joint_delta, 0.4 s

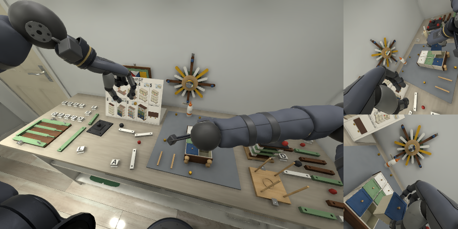R joints 99 21 -100 127 49 -104 87, 463 -59 185, 20 -36 -91, 97 18 14, 36, tips 15 11 124, 15 79 125, 6 45 63, -10 43 56, -22 42 51. L joints 148 72 -116 121 111 -71 14, 421 250 365, 0 0 -100, -82 58 0, 23, tips 15 -27 124, 24 -66 126, 7 -66 125, -10 -40 66, -21 -40 59. Torso joints 702. Base. Head 13 42. Camera 133 19 581, 73 17 -66, 22 -98 0

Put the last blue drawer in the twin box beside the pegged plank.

R514459400482506509630485t501515498i501487498m500500500r500500500l500500500 L501499501499501499500499t500501500r500500500l500500500 T499 B500500500
